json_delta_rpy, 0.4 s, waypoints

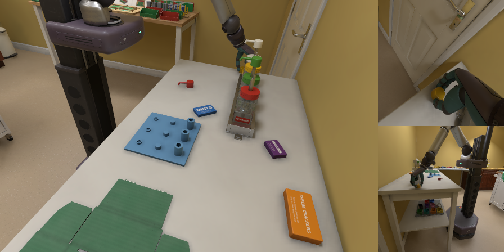R 593 326 882, 0 0 -100, 90 43 0, 26, tips 15 25 124, 23 67 126, 6 65 126, -10 42 59, -22 40 54. Base. Camera 586 -705 1289, -18 76 -63, 96 29 7

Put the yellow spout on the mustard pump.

{"arm": {"position": {"x": 3.0, "y": -22.0, "z": 73.1}, "rotation": {"roll": -0.1, "pitch": 0.1, "yaw": -8.5}, "grip": 0.11, "thumb": {"thumb_x": -0.4, "thumb_y": 4.8, "thumb_z": -0.9}, "index": {"index_x": 0.1, "index_y": -1.8, "index_z": -0.4}, "middle": {"middle_x": -0.1, "middle_y": -3.6, "middle_z": -1.2}, "ring": {"ring_x": 0.0, "ring_y": 0.1, "ring_z": 1.1}, "little": {"little_x": 0.6, "little_y": 0.0, "little_z": 1.0}}, "base": {"forward": -0.2, "left": 0.0, "turn_left": 0.0}}
